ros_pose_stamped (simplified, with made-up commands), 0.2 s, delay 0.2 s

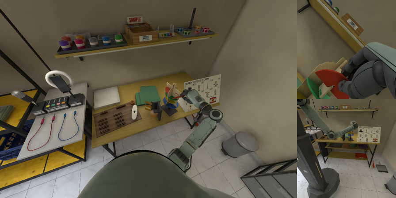R 591 -391 1097, 78 10 -62, 57 32 76, 0, tips 23 47 148, 30 66 150, 8 63 149, -14 52 68. Base. Head -11 48. Camera 107 -15 1663, 66 -13 -74, -19 -98 0
pose: {position: {x: 0.5905, y: -0.3905, z: 1.0966}, orientation: {x: 0.505, y: 0.746, z: 0.287, w: 0.326}}
gripper: {position: 0.0000}
thumb: {thumb_x: 0.0228, thumb_y: 0.0470, thumb_z: 0.1476}
index: {index_x: 0.0304, index_y: 0.0660, index_z: 0.1501}
middle: {middle_x: 0.0084, middle_y: 0.0626, middle_z: 0.1491}
ring: {ring_x: -0.0139, ring_y: 0.0522, ring_z: 0.0677}
base: {forward: 0.0000, left: 0.0000, turn_left: 0.000}
head: {pan: -0.191, tilt: 0.835}

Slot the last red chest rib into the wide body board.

pose: {position: {x: 0.5932, y: -0.3897, z: 1.0937}, orientation: {x: 0.488, y: 0.753, z: 0.286, w: 0.336}}
thumb: {thumb_x: 0.0237, thumb_y: 0.0758, thumb_z: 0.1346}
index: {index_x: 0.0276, index_y: 0.0517, index_z: 0.1443}
middle: {middle_x: 0.0065, middle_y: 0.0467, middle_z: 0.1392}
ring: {ring_x: -0.0139, ring_y: 0.0523, ring_z: 0.0677}
